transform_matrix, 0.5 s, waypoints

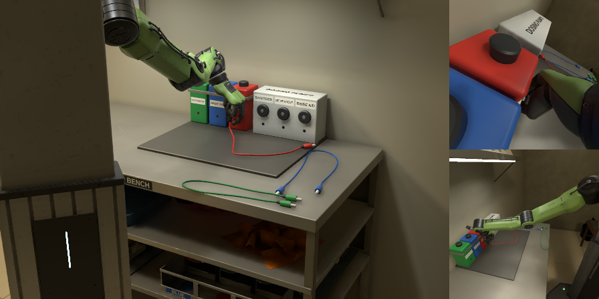R 471 -596 58, 18 1 -98, -75 -64 -15, 7, tips 14 37 123, 25 61 127, 6 57 127, -10 43 55. Base. Camera -1328 17 654, 89 -29 -35, -31 -95 0
matrix: 0.634 -0.752 0.183 0.471 -0.766 -0.643 0.009 -0.596 0.111 -0.146 -0.983 0.058; gripper: 0.007; thumb: 0.014 0.037 0.123; index: 0.025 0.061 0.127; middle: 0.006 0.057 0.127; ring: -0.010 0.043 0.055
base: 0.000 0.000 0.000

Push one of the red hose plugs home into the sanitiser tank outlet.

matrix: 0.640 -0.742 0.199 0.477 -0.758 -0.652 0.003 -0.599 0.128 -0.152 -0.980 0.062; gripper: 0.000; thumb: 0.023 0.082 0.095; index: 0.018 0.031 0.113; middle: 0.004 0.030 0.110
base: 0.000 0.000 0.001
